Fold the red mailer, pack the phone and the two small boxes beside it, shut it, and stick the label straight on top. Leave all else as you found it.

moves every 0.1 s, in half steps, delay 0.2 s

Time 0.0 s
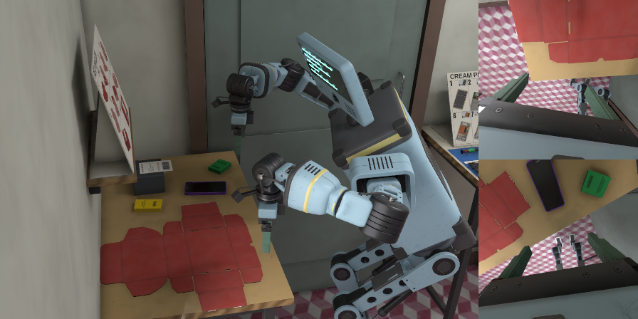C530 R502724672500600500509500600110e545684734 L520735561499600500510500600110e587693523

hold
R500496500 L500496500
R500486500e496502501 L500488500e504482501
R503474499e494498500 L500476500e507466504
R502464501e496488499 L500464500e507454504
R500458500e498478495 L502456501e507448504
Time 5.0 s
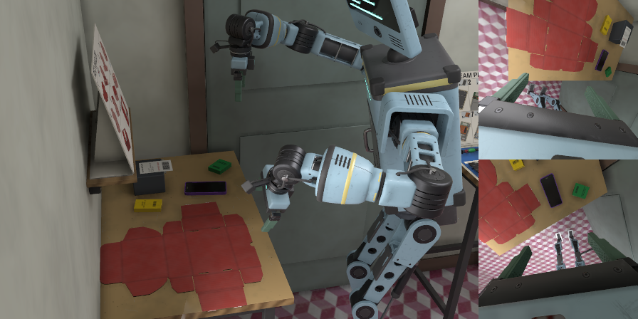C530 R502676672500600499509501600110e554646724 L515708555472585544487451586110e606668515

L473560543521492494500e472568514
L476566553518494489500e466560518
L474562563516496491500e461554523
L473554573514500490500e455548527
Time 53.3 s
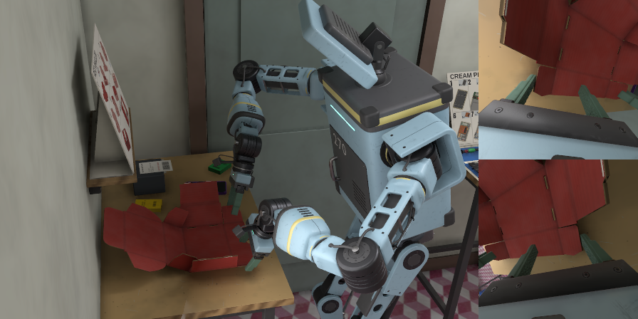C530 R495757623476589460483536592085e510681717 L504757569463589528483464592084e569701491

R506494470500498496500e486494473 L494494530502502498500e475496518
R504500474500498494473e486492475 L495500524502502494474
R503506476 L495504522
R505514476500500498466 L496514526500502498466
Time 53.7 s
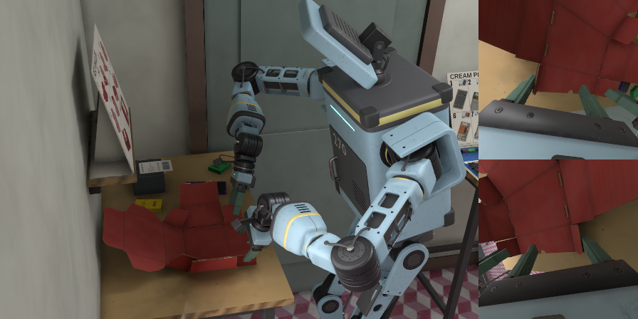C530 R496754618477587457483540590085e508680714 L503754575463587532483459590084e565701493

R504530470 L494530532
R506542464500500500490 L494542536500500500490
R504534474 L497534524
R502512492500500502500 L498512506498500502500
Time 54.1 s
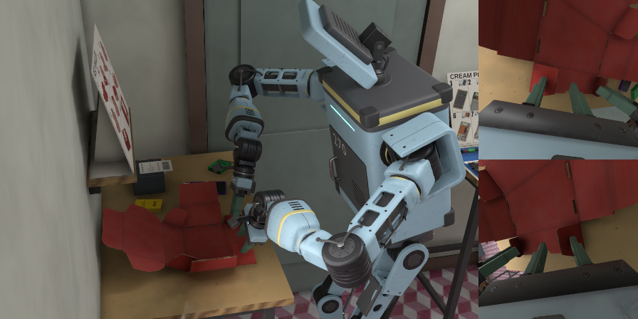C530 R497757611480588457484541590045e505682708 L502757582466588533484459590045e561703498

R499500514505504518500 L503500488489496515500
R498498530510508535500 L508500473480492529500
R496498534513510543500e502518498 L510498467474490536500
R496496534515510545503 L506496466472490538503
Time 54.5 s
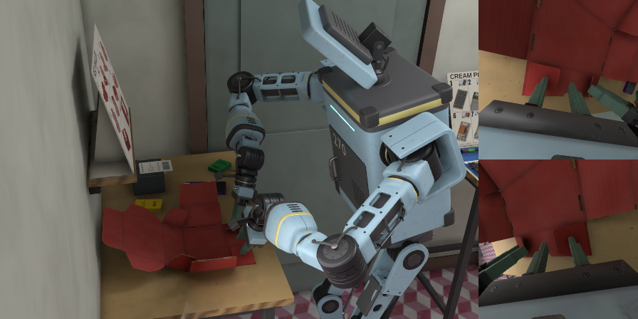C530 R498762609475587458483538591040e505687704 L502761584462587530484462591040e560706500

R494496534515510545500 L506496466472490538500e514518501
R494498534513512543500 L506498466474488538500e512520503
R494496532513512543500 L506496468474488538500
R496498532512510541460 L506498470474490536460
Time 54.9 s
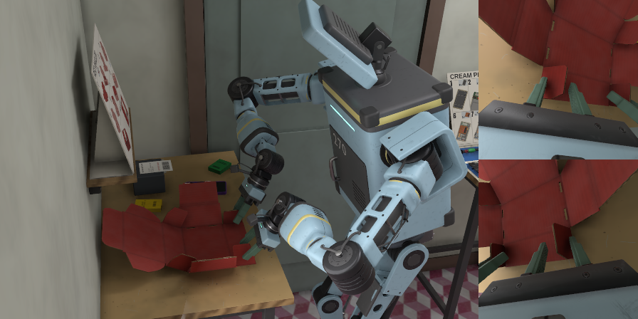C530 R497761616448579468480525595043e505691703 L503761577441580512485475596043e564710499

R497496520508506528460 L503496480483494523460
R498498506503502510465 L500498492494498508460
L498500500500500500473
R500502500 L500502500
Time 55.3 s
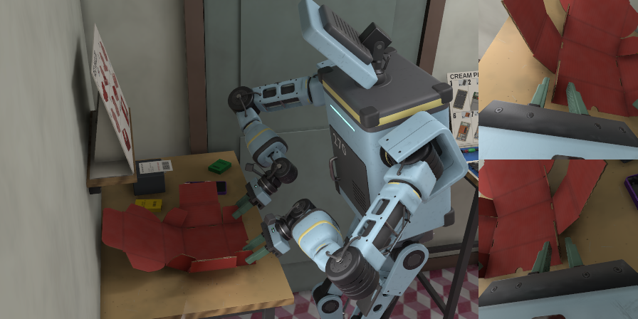C530 R496761622425562479482511598028e506698699 L505760570422562493482489598034e567715500

L500500502500500500500
hold
hold
R488498497517500475505e498488506 L482494499494500500514
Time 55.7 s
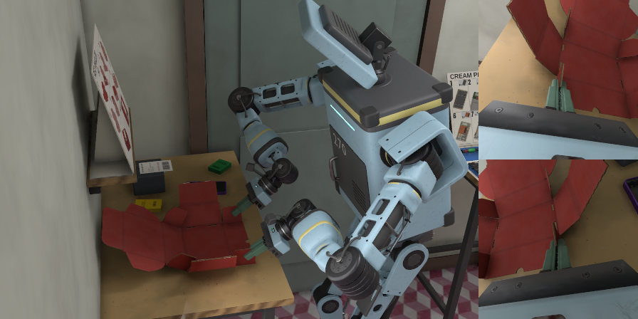C530 R496760623424561479482511598002e506698698 L505760570421561492481489598002e567715501

R478494493531498452500e497480510 L466486498490498501500
R473490492530496438500e492466506 L458484494490496503500
R476492493524496436505e488458495 L464488494494496502500
R476494493520496435500 L468492494496498502500
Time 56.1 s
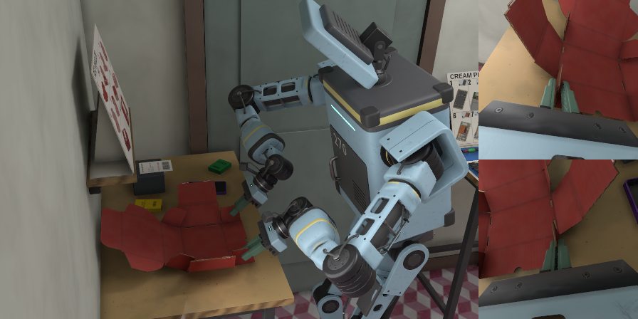C530 R494759622430570484482504598003e506696699 L503759570422561489481492598013e564714502

R476496493518496437500 L470494496496500502500
R486498493511498455500 L478498497496500502500
L490498499498500500496
R500504500 L498498500500500500500
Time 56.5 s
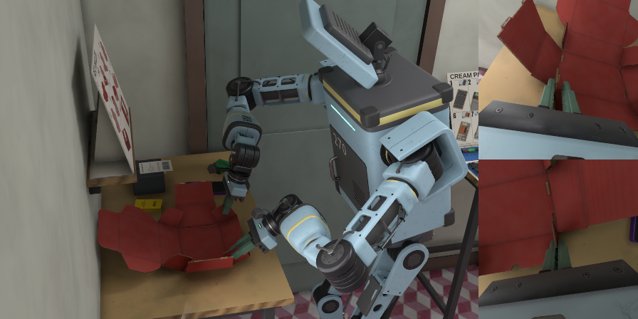C530 R489757620469595497478496597003e503688697 L495757569421559485479496598016e561713504

L502498500500500500497
hold
L500500500500500500497
hold
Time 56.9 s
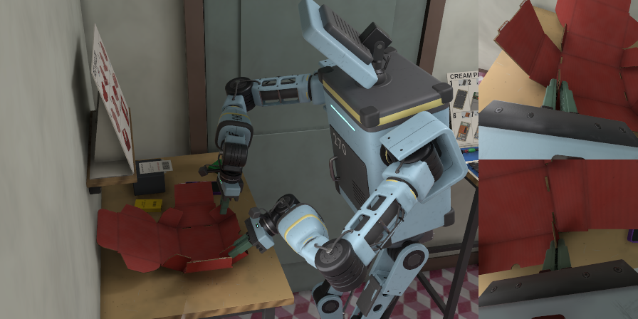C530 R488757620481598500477495597002e502688695 L493756568421559484479498598009e561713505

R502504500502500498522 L498502500500500498497
L488506499501504478500e484476499
R500498502500500500540 L480510497501506456500e470458502
R496458502500500498540 L476514497505506442505
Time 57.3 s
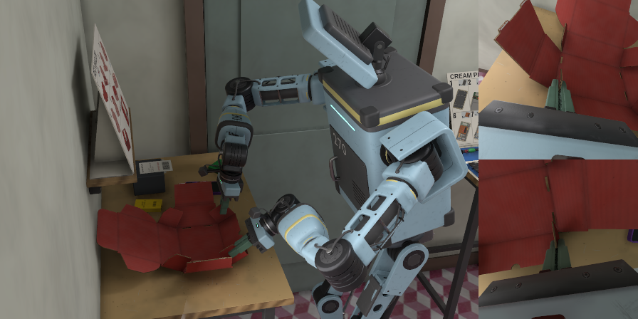C530 R488757620482598501477495597002e502688695 L493756568421559484479498598003e561713505

R486420501500500496538 L478520497506504440500
R446430493500502492500e492460492 L480526495508504439500
R401472488499504486500e490480469 L482530495508502439500
R383496483499504484500e489498451 L484534495509502443500
